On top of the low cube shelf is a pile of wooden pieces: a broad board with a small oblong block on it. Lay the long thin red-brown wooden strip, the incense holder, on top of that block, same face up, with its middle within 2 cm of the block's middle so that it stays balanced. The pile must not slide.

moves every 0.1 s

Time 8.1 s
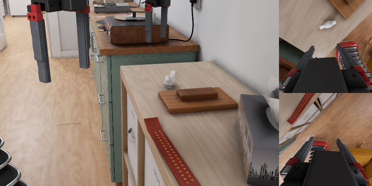C523 R468545378500600500444500417080e422470395 L513560510500600500444500417080e464497511

R498499501 L499499500500500500480
L501501495499501499500
L504504486498503499500e505508499
L508509471496507497500e507513494
L512513457494510496500e508514486
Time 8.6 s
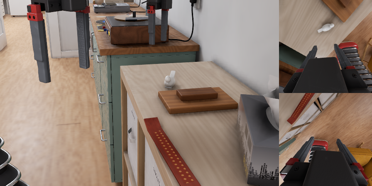C523 R468545379500600500444500417080e422470396 L515562505501600498441499419060e465499511

L515516444492512495500e507512475
L515516435490513495500e507509469
L514515430490514494500e506506463
L512513428490514493500e503506464
L509512427490514493500e502507465
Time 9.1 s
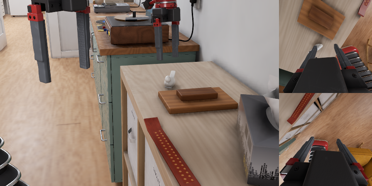C523 R468545378500600500444500417080e422470396 L521568479507599484427494432060e467502499

L506509426490514492500e501508466
L504505426489513492500
L502503425489513492500
L498501424489513493500
L497499425490513492500
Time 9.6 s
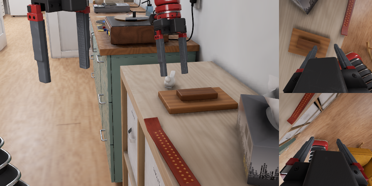C523 R468545378500600500444500417080e422470396 L523571449512594469415493448060e467505487

L493497425490513493500
L491495425489512492500
L487492426489512492500
L486489427489511492500
L484487430490511492500
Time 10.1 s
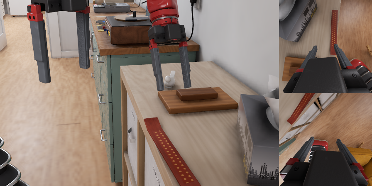C523 R468545378500600500444500417080e422470396 L520569422514589456408496462060e465506475

L483487435491510493500
L484487446492509494500
L486489459493507495500
L490492473
hold
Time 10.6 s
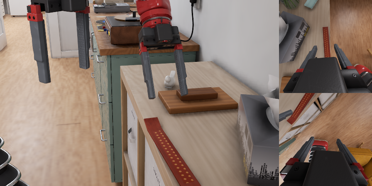C523 R468545378500600500444500417080e422470396 L515565400515582445404500473060e462506466

hold
hold
L498499500
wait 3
L498497501
hold
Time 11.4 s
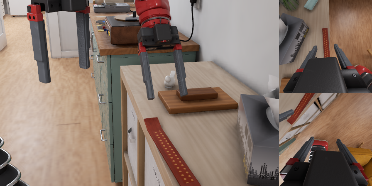C523 R468545378500600500444500417080e422470396 L514565400515582445404500474060e462506466

hold
hold
hold
R498501501 L499500501
R498507501e502509500 L499506501e501502497
R498515501e502517500 L499515501e501509497
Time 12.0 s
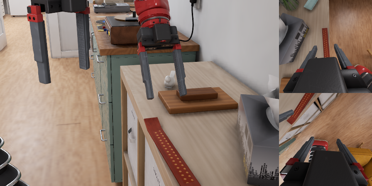C523 R468546378500600500444500417080e422470396 L514565400515582445404500474060e462507466

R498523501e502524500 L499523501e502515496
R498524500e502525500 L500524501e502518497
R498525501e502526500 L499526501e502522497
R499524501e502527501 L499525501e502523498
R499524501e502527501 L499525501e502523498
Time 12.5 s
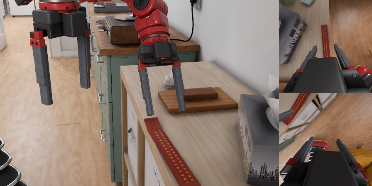C523 R468556378500600500444500417080e422480395 L514575400515582445404500474060e462516465

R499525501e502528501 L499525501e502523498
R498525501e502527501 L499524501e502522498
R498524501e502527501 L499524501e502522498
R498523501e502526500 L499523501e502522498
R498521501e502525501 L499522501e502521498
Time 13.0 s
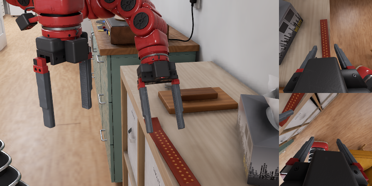C523 R468566378500600500444500417080e422490395 L514585400515582445404500474060e462526465

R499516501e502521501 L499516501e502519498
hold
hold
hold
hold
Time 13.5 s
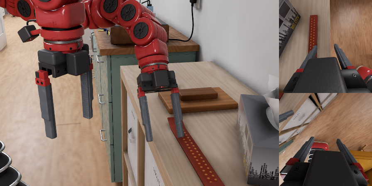C523 R468570378500600500444500417080e422495395 L514590400515582445404500474060e462532466

hold
hold
L507494504497502500500
R498499501 L515487508493503499500
L525478515489504498500
L529473519488505498500
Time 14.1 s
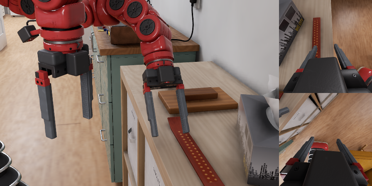C523 R468570378500600500444500417080e422495396 L518587401515579440403500476060e465530469

L527473518489504497500
L522477515491503497500
R498499501 L513484509494502498500
hold
hold
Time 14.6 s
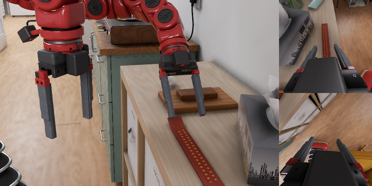C523 R468571378500600500444500417080e422495395 L527579407514571431402500480060e472526477

L499498502
hold
hold
R498501501 L498501500
R498508501e502511500 L498508500e501505498
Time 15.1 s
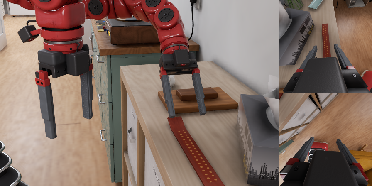C523 R468571378500600500444500417080e422495395 L527579407514571431402500480060e472527478

R498517501e502519500 L499516500e501513498
R498524501e502527500 L499524501e502522498
R499525501e502528500 L499525501e502524498
R499520501e502524500 L499520501e501519499
L498511500
